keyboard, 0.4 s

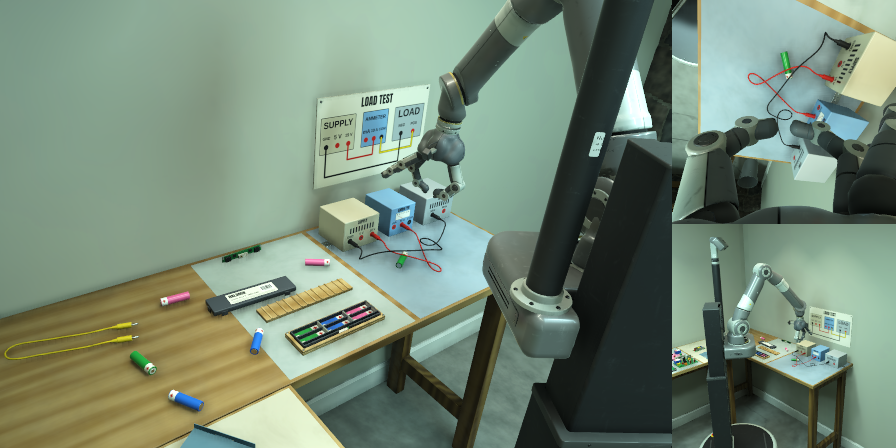R 279 556 1245, -8 99 7, -78 -10 62, 14, tips 0 -20 158, 30 125 157, 0 18 160, -30 125 157. Base. Camera 753, 3 47 88, 100 -6 0

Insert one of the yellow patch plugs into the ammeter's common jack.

> a1 B 10 0 5.8
